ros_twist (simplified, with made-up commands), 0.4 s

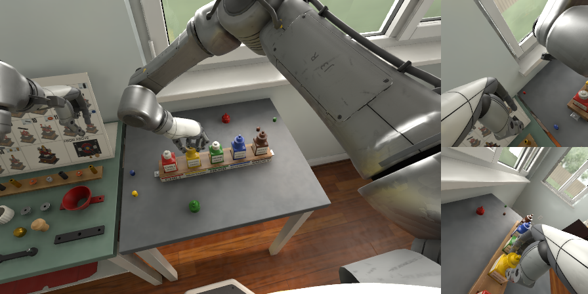R 572 -22 114, 0 0 -100, 5 -100 0, 26, tips 15 29 134, 26 72 135, 7 71 135, -12 47 60. L 598 242 250, 0 0 -100, -98 21 0, 13, tips 15 -30 134, 16 -71 135, 7 -47 80, -11 -44 71. Base. Head -13 51. Camera 129 -15 657, 61 -14 -78, -23 -97 0

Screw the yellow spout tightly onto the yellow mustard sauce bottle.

right_twist: {linear: {x: 0.005, y: 0.003, z: -0.001}, angular: {x: 0.01, y: 0.00, z: -2.11}}
right_gripper: {position: 0.012}
right_thumb: {thumb_x: -0.002, thumb_y: -0.002, thumb_z: -0.001}
right_index: {index_x: 0.000, index_y: 0.000, index_z: 0.000}
right_middle: {middle_x: 0.000, middle_y: 0.000, middle_z: 0.000}
right_ring: {ring_x: 0.000, ring_y: 0.000, ring_z: 0.000}
left_twist: {linear: {x: 0.000, y: -0.001, z: 0.000}, angular: {x: 0.00, y: 0.00, z: 0.00}}
left_gripper: {position: 0.013}
left_thumb: {thumb_x: 0.000, thumb_y: 0.000, thumb_z: 0.000}
left_index: {index_x: 0.000, index_y: 0.000, index_z: 0.000}
left_middle: {middle_x: 0.000, middle_y: 0.000, middle_z: 0.000}
left_ring: {ring_x: 0.000, ring_y: 0.000, ring_z: 0.000}
cmd_vel: {linear: {x: 0.000, y: 0.000}, angular: {z: 0.000}}
head: {pan: 0.00, tilt: 0.00}
